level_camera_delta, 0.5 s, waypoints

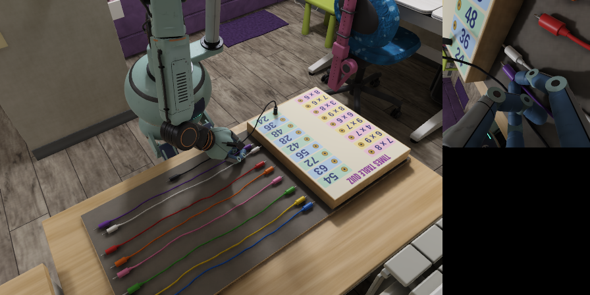R 10 759 717, 61 69 40, -58 73 -38, 14, tips 0 29 102, 9 2 144, -7 1 144. Base. Camera 780, -5 72 69, 100 7 0

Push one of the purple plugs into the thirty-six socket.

R505470505502499500486t500500500i487500494m511500495 B500500500
